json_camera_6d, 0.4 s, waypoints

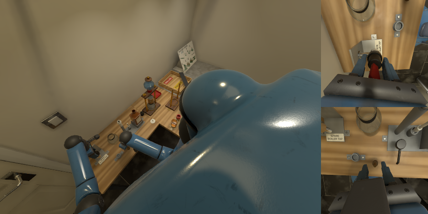R -262 286 812, -27 48 83, 41 -72 55, 40. L -462 323 746, 0 61 80, 64 61 -46, 46. Base. Camera 914, 0 -61 -79
{"right": {"position": [-0.262, 0.286, 0.812], "rotation": [-0.872, -0.489, 0.003, 0.409, -0.725, 0.555], "gripper": 0.040}, "left": {"position": [-0.462, 0.323, 0.746], "rotation": [0.769, -0.507, 0.389, 0.639, 0.613, -0.465], "gripper": 0.046}, "base": [0.000, 0.000, 0.000]}

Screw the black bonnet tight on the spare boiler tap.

{"right": {"position": [-0.262, 0.286, 0.812], "rotation": [-0.872, -0.489, 0.003, 0.409, -0.725, 0.555], "gripper": 0.040}, "left": {"position": [-0.461, 0.323, 0.745], "rotation": [0.768, -0.507, 0.390, 0.640, 0.611, -0.465], "gripper": 0.020}, "base": [0.000, 0.000, 0.000]}
